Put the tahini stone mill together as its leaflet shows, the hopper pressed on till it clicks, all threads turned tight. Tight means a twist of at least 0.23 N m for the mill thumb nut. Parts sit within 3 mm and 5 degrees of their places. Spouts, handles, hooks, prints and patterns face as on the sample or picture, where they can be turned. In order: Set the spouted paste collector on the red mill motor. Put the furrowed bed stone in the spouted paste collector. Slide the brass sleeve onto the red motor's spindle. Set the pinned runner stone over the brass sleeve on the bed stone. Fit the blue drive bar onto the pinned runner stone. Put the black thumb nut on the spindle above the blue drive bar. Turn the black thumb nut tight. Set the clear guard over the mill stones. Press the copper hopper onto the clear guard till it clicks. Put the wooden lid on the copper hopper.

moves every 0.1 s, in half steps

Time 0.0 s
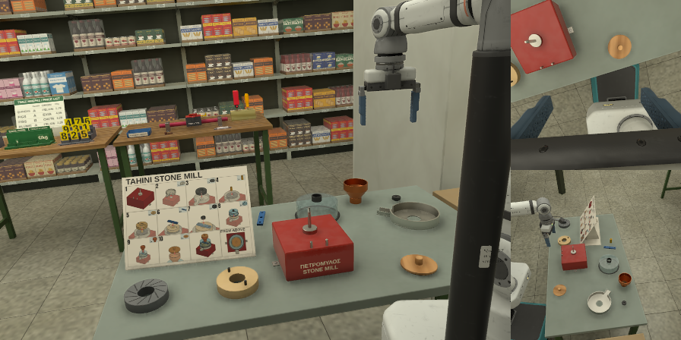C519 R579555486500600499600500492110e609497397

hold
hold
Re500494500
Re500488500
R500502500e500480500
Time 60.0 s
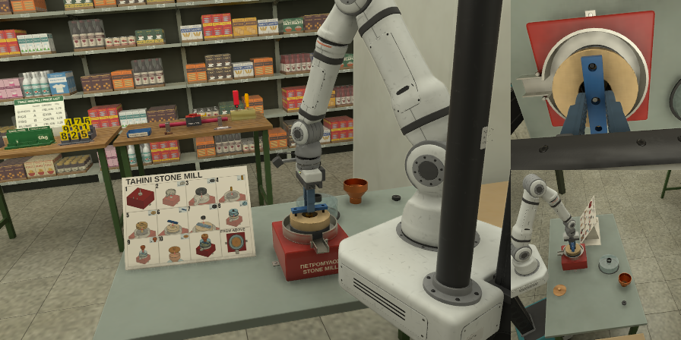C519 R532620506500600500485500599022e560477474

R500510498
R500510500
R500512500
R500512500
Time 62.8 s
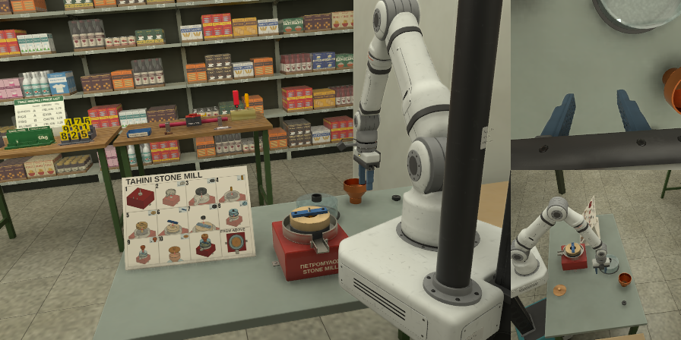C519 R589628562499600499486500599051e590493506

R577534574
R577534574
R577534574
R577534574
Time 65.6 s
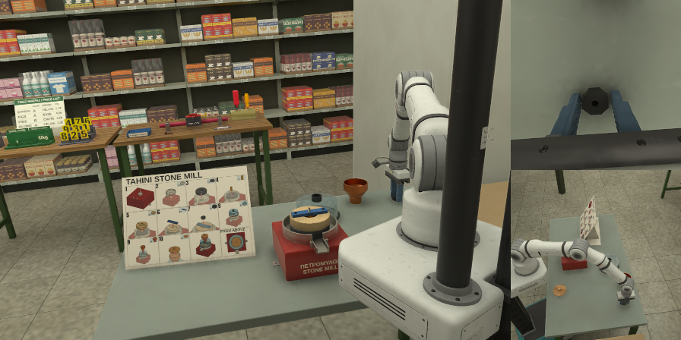C519 R628660601499600499488500599037e614540532

R500500500500500500463
hold
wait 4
R500482500
R496464496
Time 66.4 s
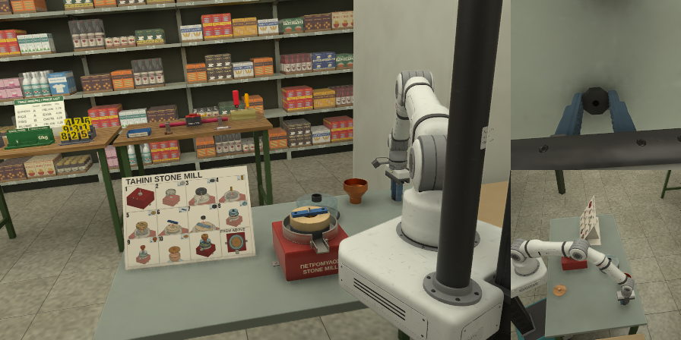C519 R628659601499600499488501599030e614540532

R476450480500494500500
R455450457500488500500
R439452443500478500500
R433456435500470500500
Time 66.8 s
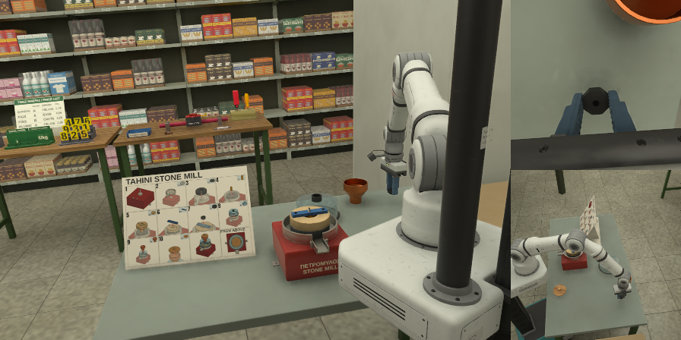C519 R620649594500600500479500598030e609525528

R431460433498464500500
R431460433498462502500
R431462433500460502500
R431464435500460500500
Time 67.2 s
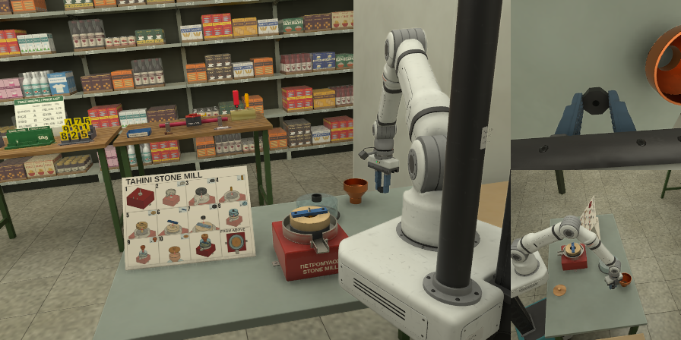C519 R606641580499600500454500589030e601510520

R431464435500462500500
R431464435498462500500
R433464433498462500500
R433464435500462500500
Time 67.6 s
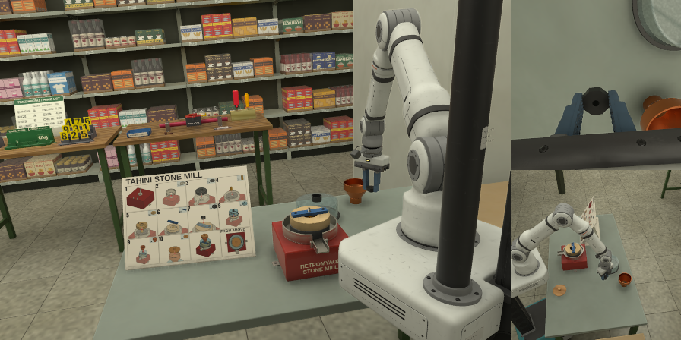C519 R592633566500600500431500572030e592498512

R431464435500462502500
R431464435500462502500
R433464433498462500500
R433466435498462500500
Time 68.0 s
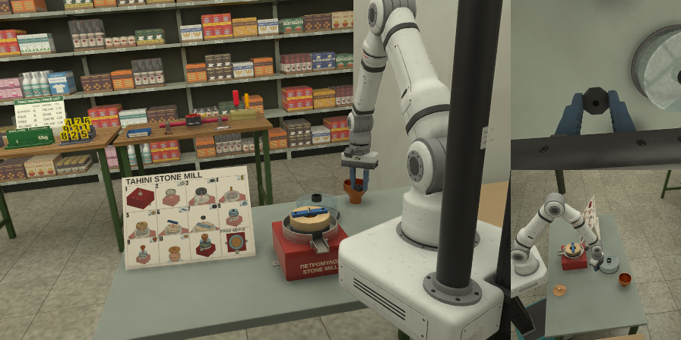C519 R578625552500600500414500550030e585488501

R431466435500462500500
R431466435500462500500
R431466433500462500500
R431466433498462502500
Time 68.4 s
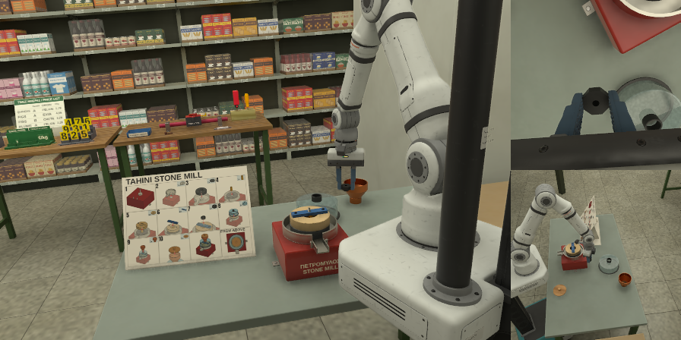C519 R564618538500600500403500524030e578481489

R431468433498462502500
R431468433498462500500
R429468433500462500500
R429470433500462500500
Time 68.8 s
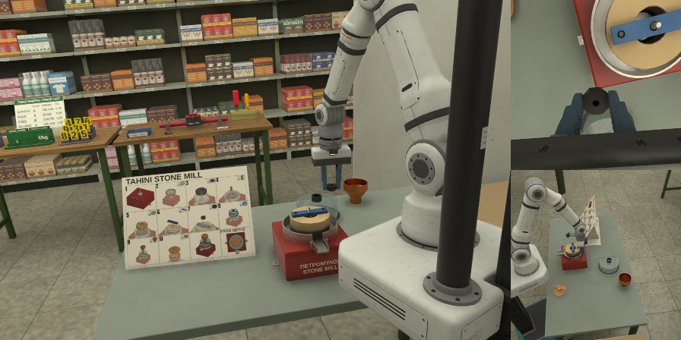C519 R551612525500600500400500500030e573475477

R429472433500462502500
R429478433498464502500
R435500439498472500500
R445524449498480500500
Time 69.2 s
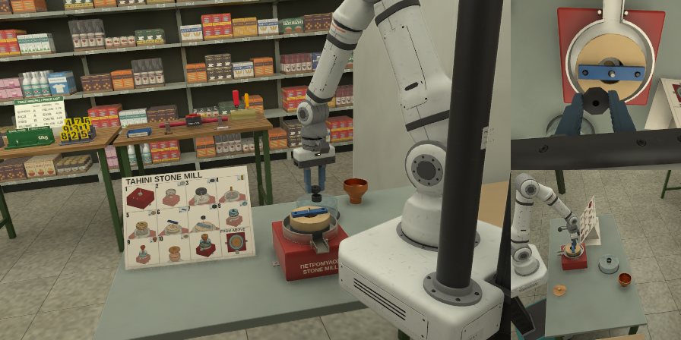C519 R535608510500600500404500472030e568473468

R467540471
R488540490500496502500
R500526500
hold
